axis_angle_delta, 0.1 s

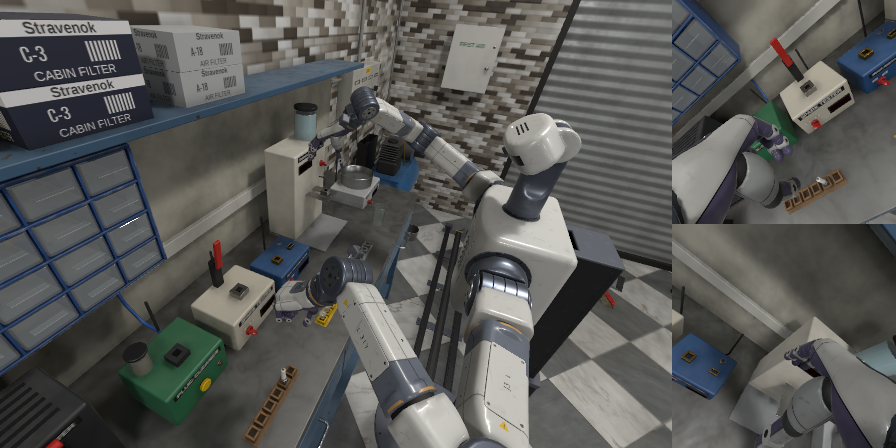R 611 -129 441, 0 0 -100, 100 0 0, 96, tips 15 -12 123, 21 106 124, 4 106 125, -13 107 122, -28 104 102. L 445 346 277, 2 -1 -100, -100 0 -2, 29, tips 15 -25 125, 23 -68 125, 6 -69 125, -10 -40 66, -22 -39 60. Camera 218 728 848, 30 -76 -57, -91 -41 7

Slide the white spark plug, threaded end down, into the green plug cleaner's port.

right position: 0.0 0.0 0.0
left position: 1.4 1.6 -5.7; rotation: 0.78 -0.61 0.14 0.5; gripper: 2.6; thumb: 0.1 -0.4 -0.1; index: 0.0 0.2 -0.1; middle: 0.0 0.4 -0.1; ring: 0.0 0.0 0.0; little: 0.0 0.0 0.0
